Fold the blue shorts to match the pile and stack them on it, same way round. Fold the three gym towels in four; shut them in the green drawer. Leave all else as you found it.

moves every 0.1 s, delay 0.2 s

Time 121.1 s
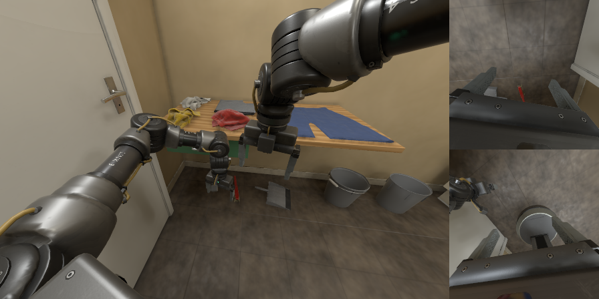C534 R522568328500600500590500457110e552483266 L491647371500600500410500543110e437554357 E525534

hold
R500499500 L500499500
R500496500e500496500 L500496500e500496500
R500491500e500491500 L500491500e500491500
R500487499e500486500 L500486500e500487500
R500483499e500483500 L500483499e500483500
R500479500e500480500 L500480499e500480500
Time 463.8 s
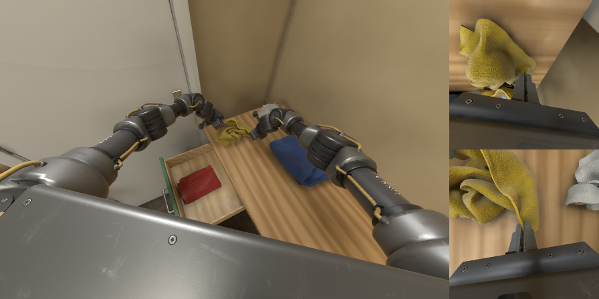C556 R538672393484589542579487560005e573589311 L495668410542585533469479593003e432590339 E512556

R500467491498495497500 L501468494501506506500
R501466490498495497500 L500469492501506506500
R501464488497494496500 L499467490500507507500
R503463487497493495500 L498465489500508508500
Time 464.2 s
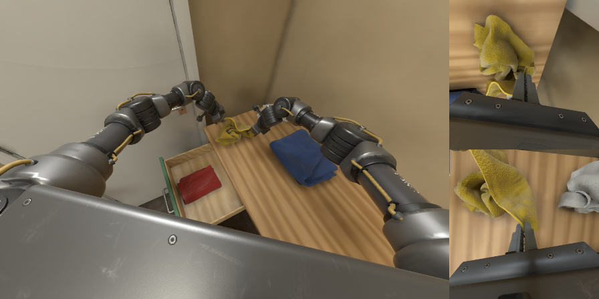C556 R538659390485591539575484565005e581583312 L495656408537588531478476594003e429583342 E512556

R505462485496491493500 L498463487499510509500
R506460483495490492500e504467507 L497462485499511510500
R507459483495490491500e503456508 L498461483499511510500e505464508
R507458482495490491500e502448507 L498461483499511511500e505457507
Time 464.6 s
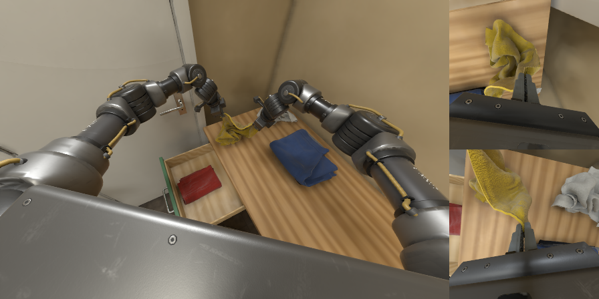C556 R539642384488593534565482574005e586571314 L495640403529592527493474596003e428571345 E512556

R508458481495491491500e501445505 L497461483499511511500e508455506
R508458481495491491500e498443503 L497460482499511510500e507453505
R508458482495490491500e495441500 L497460482499511510500e508451501
R508457482495490491500e493441497 L497460483499511510500e509450498
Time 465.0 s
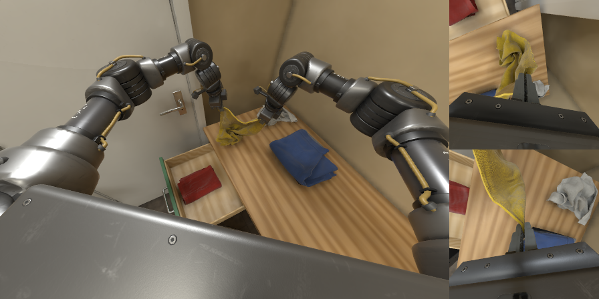C556 R542627377495596528554479582005e587555316 L494626397521595524510474596003e430558348 E512556

R508459480495490491500e493445494 L498461482499511510500e513452496
R509460478495492492500e495449490 L500462480499510509500e513453494
R510463476496495496500e502453486 L503464478498506506500e510456493
R511465474496498499500e510456482 L506466475497502503500e508459490
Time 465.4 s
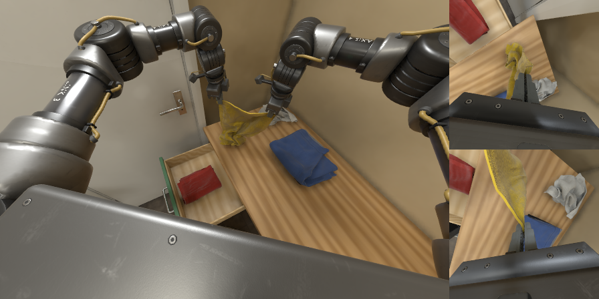C556 R545610370504598521539479589005e586532315 L492609390511597521528477593003e433539347 E512556

R512467471496500501500e513458479 L509467473496501502500e508460489
R511469470496500501500e513460477 L510469472496501502500e508461487
R512469470496500501500e513460474 L510469472496501501500e508461485
R511470470496500502500e512463473 L509470472496500501500e508462483
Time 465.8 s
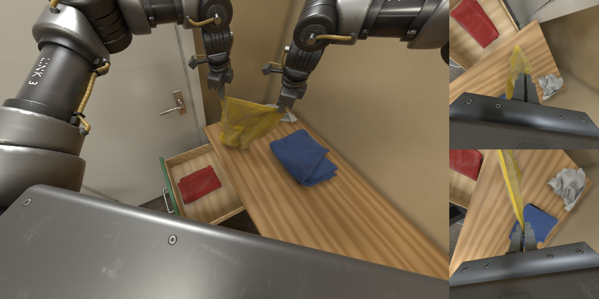C556 R550594357507599516535483592005e590509306 L495593379505599516534483592003e437517342 E512556

R511469469496501502500e515469473 L509469471496500501500e508462481
R512469469496501501500 L509469471496501501500e509463479
R513470470496500501500e515477474 L509470472496501501500e509464477
R512472470496500501500e512475471 L509472472497501502500e510468477
